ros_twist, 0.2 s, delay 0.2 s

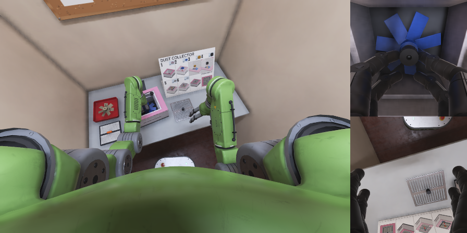R 347 -175 1032, 0 0 -100, 0 100 0, 126, tips 18 -74 147, 18 74 147, -18 74 147, -18 -74 147. L 518 201 875, 0 0 -100, -94 -34 0, 25, tips 18 20 147, 18 -20 148, -18 -17 147, -18 17 147. Base. Camera 92 -3 1624, 41 -2 -91, -5 -100 0

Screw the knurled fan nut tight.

right_twist: {linear: {x: 0.000, y: 0.000, z: 0.000}, angular: {x: 0.00, y: 0.00, z: 0.00}}
right_gripper: {position: 0.126}
right_thumb: {thumb_x: 0.000, thumb_y: 0.000, thumb_z: 0.000}
right_index: {index_x: 0.000, index_y: 0.000, index_z: 0.000}
right_middle: {middle_x: 0.000, middle_y: 0.000, middle_z: 0.000}
right_ring: {ring_x: 0.000, ring_y: 0.000, ring_z: 0.000}
left_twist: {linear: {x: 0.010, y: 0.001, z: -0.001}, angular: {x: 0.00, y: 0.01, z: -0.62}}
left_gripper: {position: 0.007}
left_thumb: {thumb_x: 0.000, thumb_y: -0.023, thumb_z: -0.014}
left_index: {index_x: 0.000, index_y: 0.027, index_z: -0.018}
left_middle: {middle_x: 0.000, middle_y: 0.025, middle_z: -0.012}
left_ring: {ring_x: 0.000, ring_y: -0.028, ring_z: -0.012}
cmd_vel: {linear: {x: 0.000, y: 0.000}, angular: {z: 0.00}}
